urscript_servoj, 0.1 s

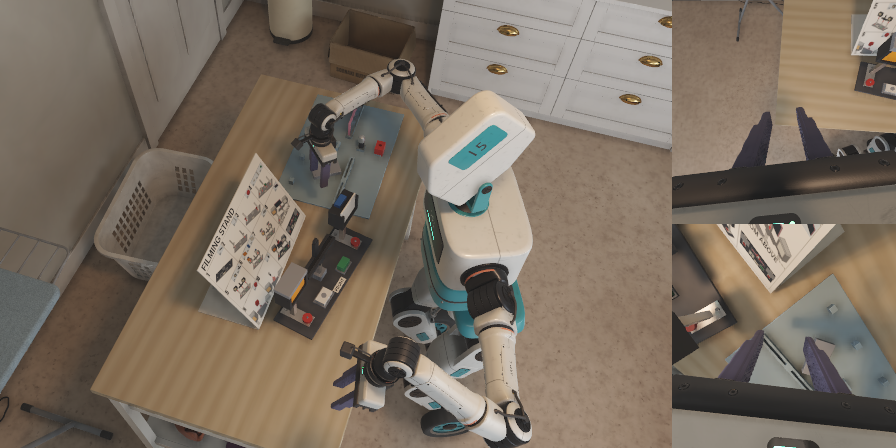R joints 83 75 -79 113 -91 92 17, 408 -366 137, 4 2 -100, 35 -94 0, 62. L joints 135 80 -95 102 -79 102 13, 429 428 380, 43 -8 -90, -20 -98 -1, 39. Torso joints 335. Base. Camera 507 923 1780, -7 -56 -83, -100 10 2
servoj([1.4490, 1.3117, -1.3803, 1.9701, -1.5846, 1.6080, 0.2970]) # right
rq_move(131) # right
servoj([2.3597, 1.4038, -1.6543, 1.7883, -1.3779, 1.7775, 0.2268]) # left
rq_move(178) # left
set_torso([0.335])
set_base([0.000, 0.000, 0.0000])

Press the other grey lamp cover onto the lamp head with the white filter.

servoj([1.3883, 1.4301, -1.3916, 1.9095, -1.6006, 1.5606, 0.2155]) # right
servoj([2.3597, 1.4030, -1.6546, 1.7889, -1.3790, 1.7779, 0.2277]) # left
